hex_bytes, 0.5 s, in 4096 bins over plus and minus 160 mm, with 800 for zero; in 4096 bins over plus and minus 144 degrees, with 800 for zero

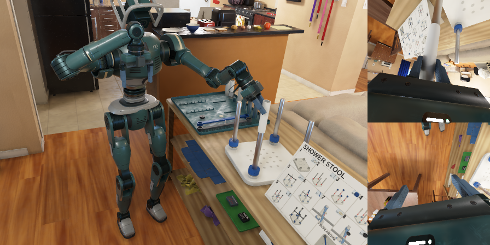R -176 430 1131, 0 100 0, 81 0 58, 110. L 364 523 1097, 59 71 -38, 54 0 84, 32. Base. Camera 909, 2 48 88, 100 -4 0

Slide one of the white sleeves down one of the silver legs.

800800800800800800000BC17F9BB8800800800FFF800800800
